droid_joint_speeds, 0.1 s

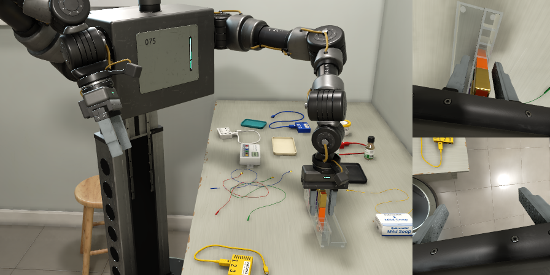R joints -15 132 23 143 -47 1 -65, 419 -348 1122, 43 6 -90, 73 -62 30, 110. L joints 91 11 -116 75 -63 7 -68, 591 132 849, 2 -2 -100, -68 -73 0, 36. Torso joints 750. Camera 1172 -783 1500, -69 61 -39, 67 75 -1

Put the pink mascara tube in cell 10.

[0.00, 0.00, 0.00, 0.00, 0.00, 0.00, 0.00, 0.00, 0.05, 0.01, 0.02, 0.04, -0.04, 0.02, 0.02, 0.67, 0.000]
